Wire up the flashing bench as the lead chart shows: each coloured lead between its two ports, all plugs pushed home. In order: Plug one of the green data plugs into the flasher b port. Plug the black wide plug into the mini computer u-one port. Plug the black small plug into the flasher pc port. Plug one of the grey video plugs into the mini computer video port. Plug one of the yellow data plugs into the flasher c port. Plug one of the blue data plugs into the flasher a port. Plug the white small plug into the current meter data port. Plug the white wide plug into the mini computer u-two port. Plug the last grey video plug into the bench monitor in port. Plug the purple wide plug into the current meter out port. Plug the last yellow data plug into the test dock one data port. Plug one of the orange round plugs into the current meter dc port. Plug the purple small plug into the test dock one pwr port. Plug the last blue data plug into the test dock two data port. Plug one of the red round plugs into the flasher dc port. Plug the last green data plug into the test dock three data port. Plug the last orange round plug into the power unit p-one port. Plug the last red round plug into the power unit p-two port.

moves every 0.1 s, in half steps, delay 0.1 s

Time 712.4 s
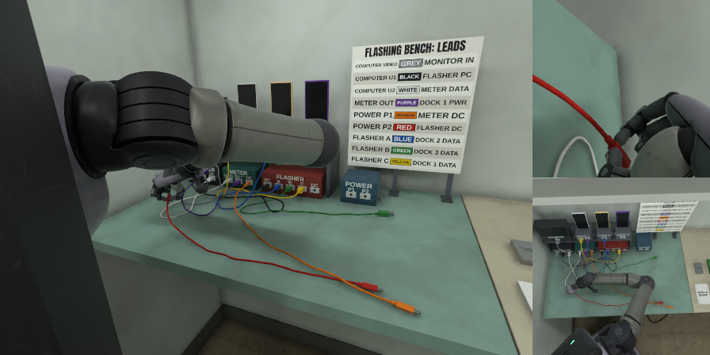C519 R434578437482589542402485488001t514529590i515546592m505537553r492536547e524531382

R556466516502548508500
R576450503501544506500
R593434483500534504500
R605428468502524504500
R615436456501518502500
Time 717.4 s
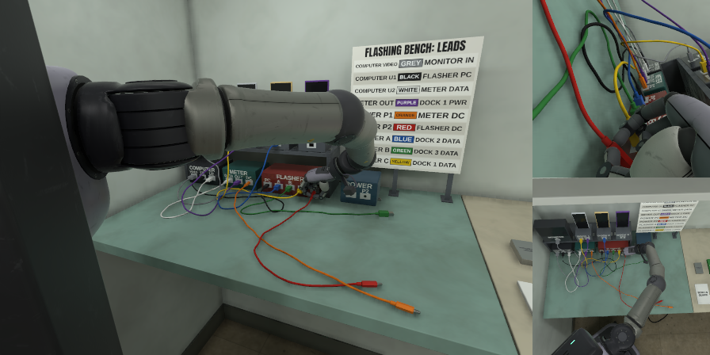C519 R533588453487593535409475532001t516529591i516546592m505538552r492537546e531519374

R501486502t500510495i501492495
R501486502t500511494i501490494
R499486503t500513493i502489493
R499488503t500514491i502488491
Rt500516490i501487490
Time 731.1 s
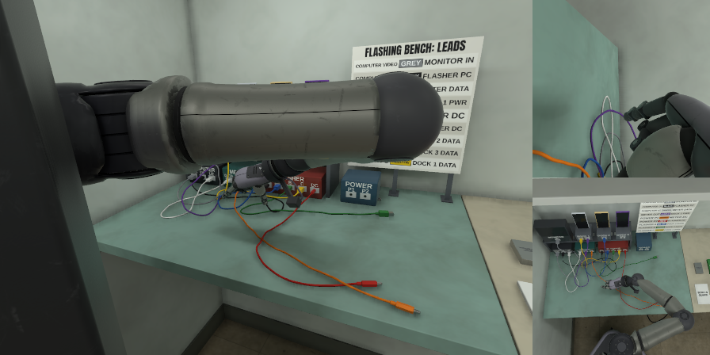C519 R487571416481580557402479497061t513490603i513589604m505537562r492534555e535513327

hold
hold
hold
R513490502499508498500t500509501i500496501
R527478504501518497500t500517501i500489501
R546464505503530496500i500487501
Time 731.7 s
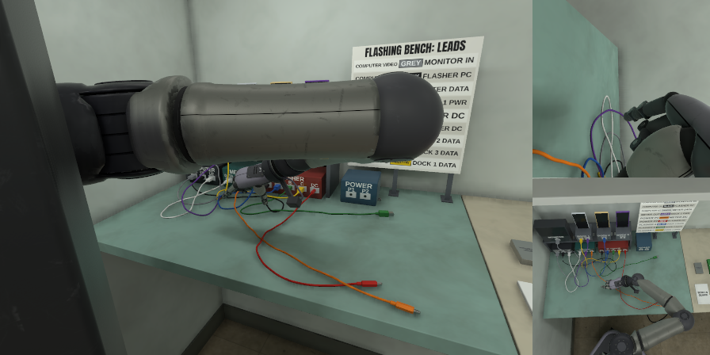C519 R488571416482580557402479498059t513491604i513588604m505537562r492534555e535513326

R559456505502540495500t500513500i500486500
R569450507502546495500t500513500i500487500
R574450508501548493500t500514500i500487500
R575454510501548493500t500507500i500487500
R576462512501548493500i500495500
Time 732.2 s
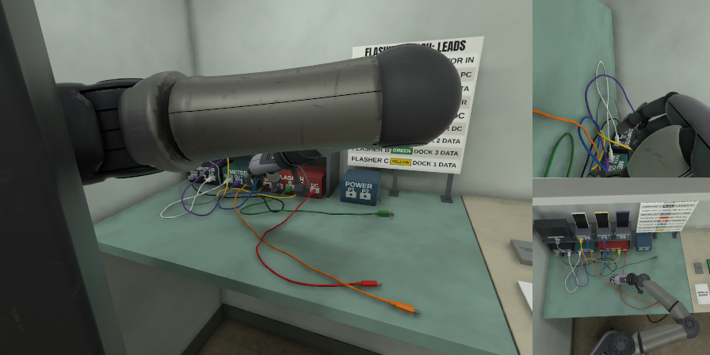C519 R500563417500580560404482523026t513514604i513567605m505537562r492534555e533507318

R576472512501550493500t500501500i500495500
R576482512501550493500t500502500
R576490512499550494500t500499500i500499500
R576496512499550494500t500510498i501490498m500500499r500500499
R578500511499550494500t500502500i500499500m500500501r500500501
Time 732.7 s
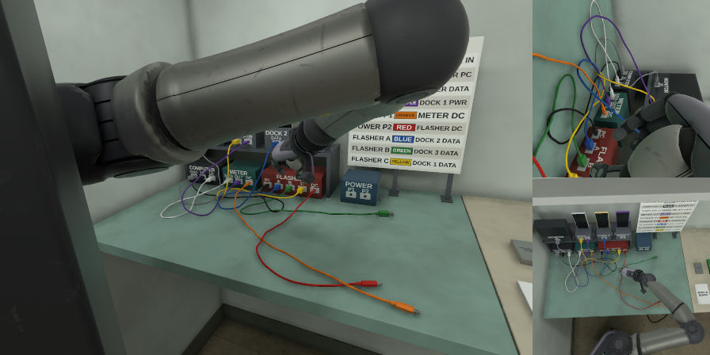C519 R517557419523579556417486554018t513518604i513559605m505537562r492534555e530496316

R579500513498550492500t500510498i501491498m500500499r500500499
R579500513498550492500t500498501i500504501m500500501r500500501
R577502514496550493500
R577502514496550493500i499505501
R577502514496550493500
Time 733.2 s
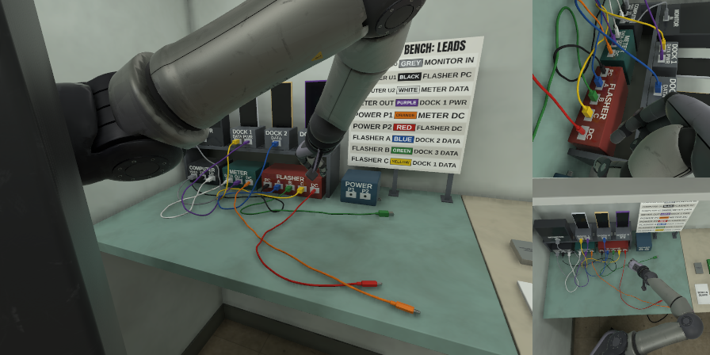C519 R534558421544579543440490579012t513523604i513556605m505537562r492534555e526481324

R578506516496550493500
R580512515497550495500
R580522515495550496500e479484594
R580532515495550496500
R579544513495550494500
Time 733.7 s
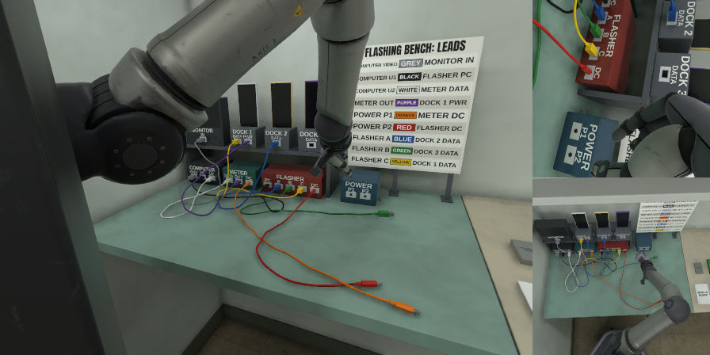C519 R550560424558578523470494595014t513521605i513558605m505537562r492534556e520472342

R579552513495550494500
R579558513494548497500
R574560513494544497500
R560560511496536497500
R542556507496526497500
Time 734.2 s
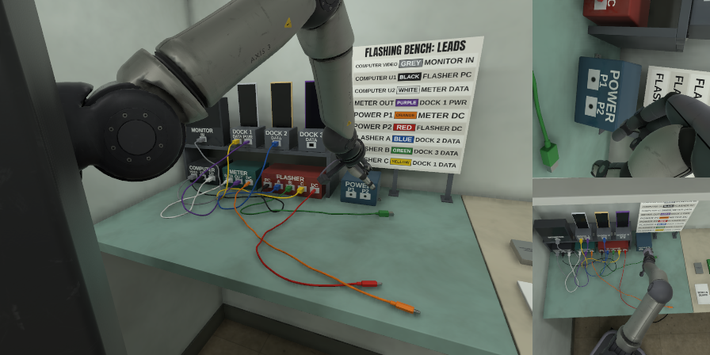C519 R567570426564577499503499600014t513521605i513558605m505537562r492534556e517477362

R522538504499516498500
R509520500
hold
hold
hold
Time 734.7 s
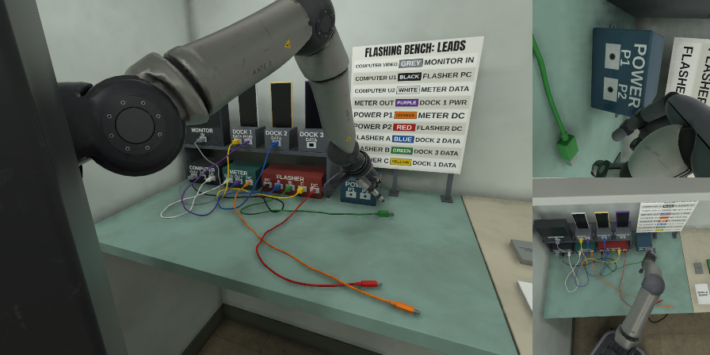C519 R573578427564576490516500599014t513521605i513558605m505537562r492534556e517484370

R503514496
R508530494i500499500
R510548493
R508556494
R504552495
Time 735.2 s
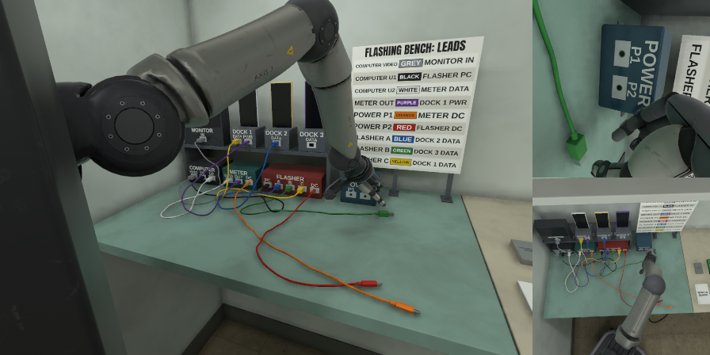C519 R574581426564576490516500599014t513521605i513558605m505537562r492534556e519487369

R501540497
R499524498
hold
hold
Rt500501500
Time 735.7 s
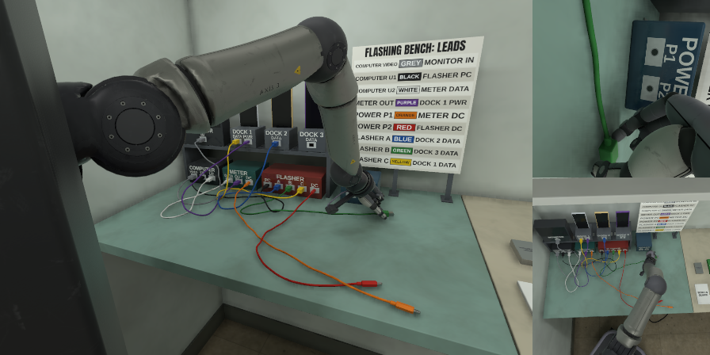C519 R575589426564576490515500599014t512520605i513557605m505537562r492534556e522494369

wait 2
Rt501506500i500496500
hold
Ri500495500
Rt501506500i501495500
Rt501505500i501495500
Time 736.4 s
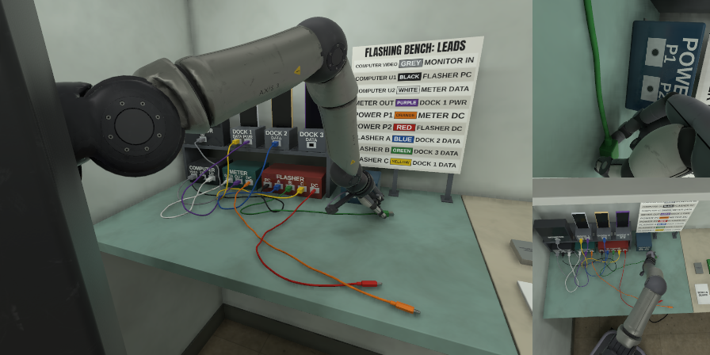C519 R575589426564576490515500599008t512525605i513554605m505537562r492534556e522494369

Rt501505500i501494500
Rt500502499i500498499
Rt501509497i501491497m500500499r500500499
Rt502517493i503483493m500500497r500500497
Rt503522491i504478491
R499496498t502520492m500500497
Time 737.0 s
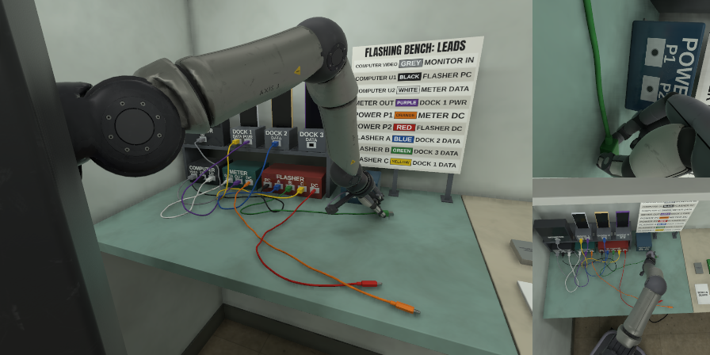C519 R575589426564576490515500599003t512529604i513552605m505537562r492534555e522494369

R497492499m500500497r500500498
R497486499r500500498
R498478501t502513495i502485494m500500497r500500498
R497472499t502508498i501491497r500500498
R497470499m500500497r500500498
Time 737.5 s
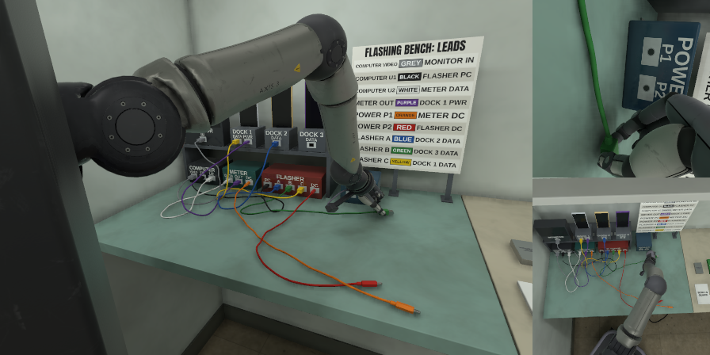C519 R575588426564576490515500599002t512530604i514551605m506537557r492534551e521492369

R499472498i501491497r500500498
R500476500t501510497m500500498r500501498
R500482500
Rm500501498
hold
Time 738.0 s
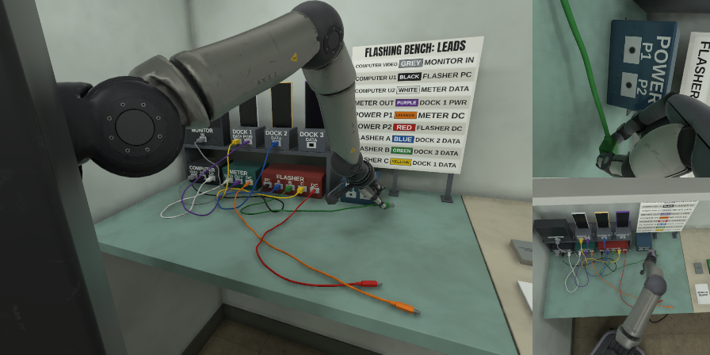C519 R575583426564576490515500599003t513528605i513551605m506537554r492535548e520488369

Rr500501499
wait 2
R488488502500492500500
R474476507500482500500
R459462512500470500500
R448452516500462500500
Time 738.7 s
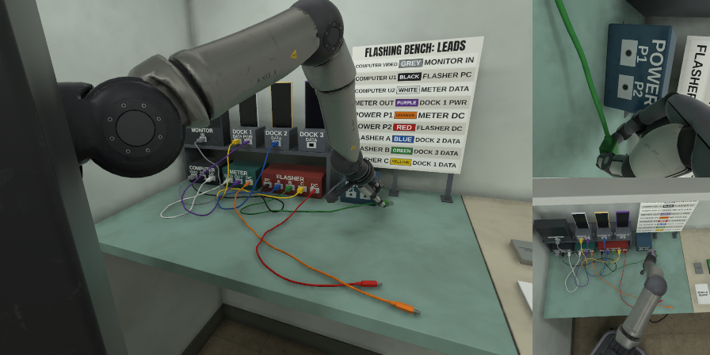C519 R573581426564576492512500599004t513529605i513551605m506538553r492536547e520487368

R441446517500458500500
R438444519500454500500
R436442520500452500500
R434442521500452500500
R434442521500452500500
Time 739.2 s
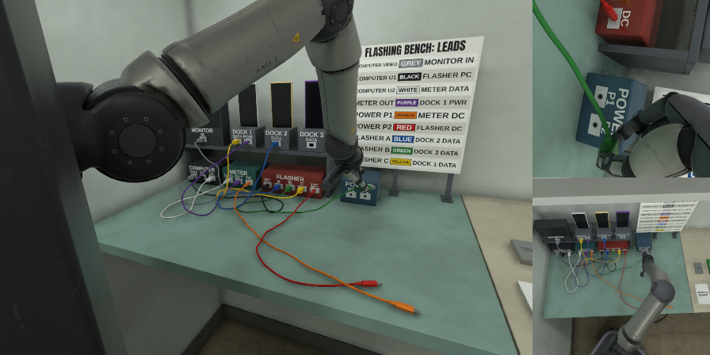C519 R562571431564576511483500599004t512529605i513551605m506538553r492536547e521480358

R435442523500452500500
R437442522500450500500t502511497i501490497
R437442522500450500500t502513496i502488496
R437440522501450502500t502515495i502486495
R435440523501452502500t503517494i503484494
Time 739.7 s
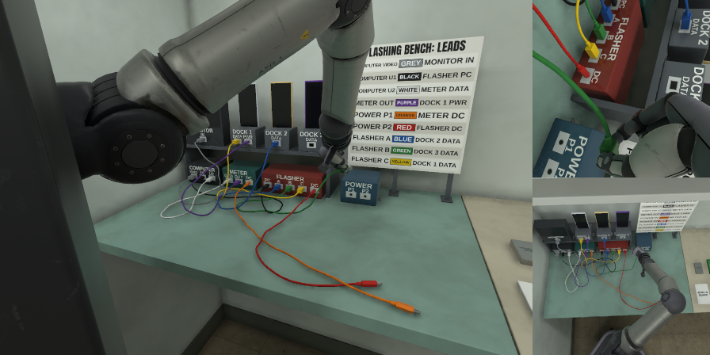C519 R549560435557576531451500587003t513529605i513551605m506538553r492536547e524478346

R435440523500452500500t503519492i503482492
R438442524500450500500t503521491i504480491
R438442524500450500500t502517493i502483493
R439442525500450500500t502515495i503485495
R443450530500454500500t502517493i503483493
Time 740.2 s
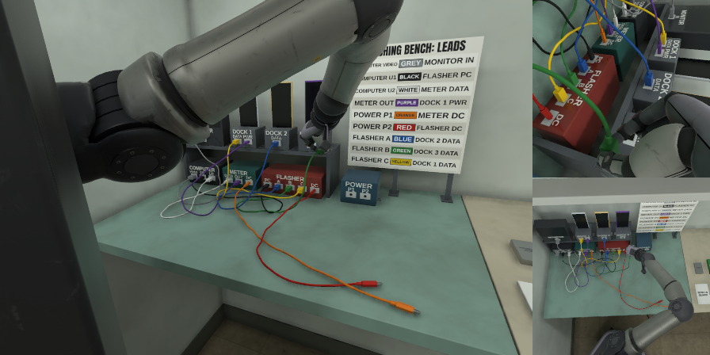C519 R536548440543576549425500566003t513530604i513551605m506538553r492536547e528484338

R450464538500456500500t502519492i503481492
R469492544500468500500t502517493i503483493
R489514544501480502500t502515495i503485495
R500520534t502517493i503483493
Rt502515495i503485495
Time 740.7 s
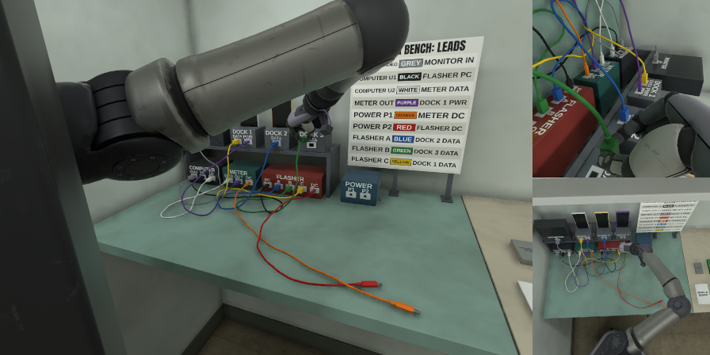C519 R528543448528576558410500544003t513529604i513551605m506538553r492536547e531492342

Rt501509497i501491497
R498500501499500498500
hold
Ri501490497
hold
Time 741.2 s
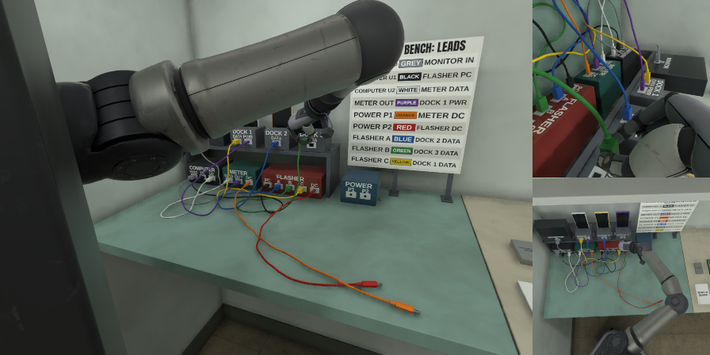C519 R528545450527576558409500542003t513529604i513552605m506538553r492536547e531494345

hold
R501510506496500502500
R507528514491500505500
R514534527490500507500
R519528535491500505500
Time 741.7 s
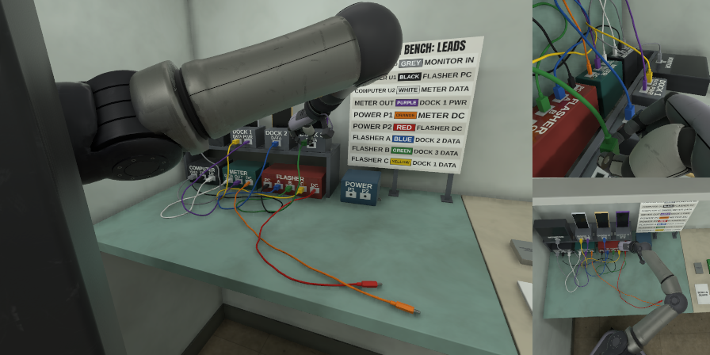C519 R529546451527578557409500542003t513529604i513552605m506538553r492536547e531495346

R515514533
hold
hold
hold
hold
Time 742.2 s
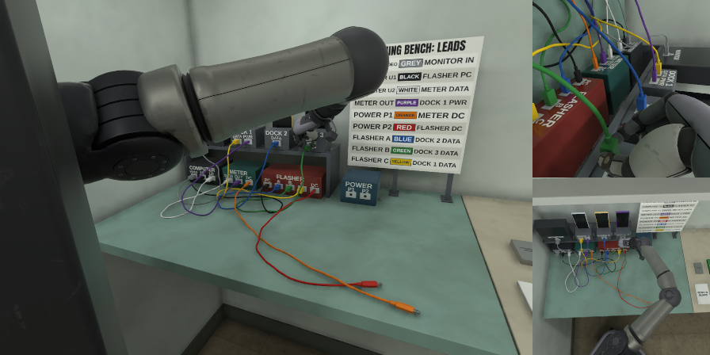C519 R531550456525580554409500542003t513529604i513552605m506538553r492536547e531500353

R502498504504500503500
R504498507507500505500
R506498511
R503500510
R501500511
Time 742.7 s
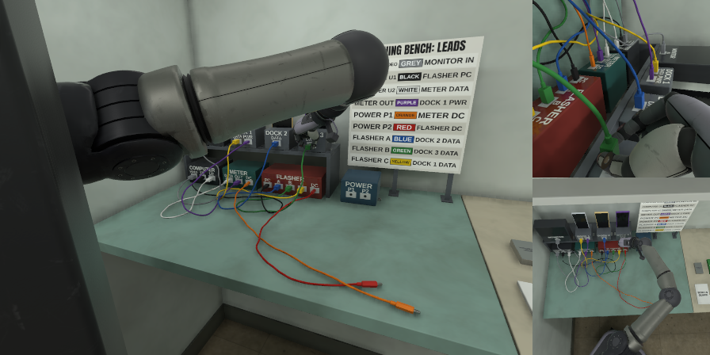C519 R532550457524579556409497542003t513529604i513552605m506538553r492536547e531501353

R503498510
R503498510
R503498510500500500500i502489496
Rt500512496i502487495
Rt500514495i503485494
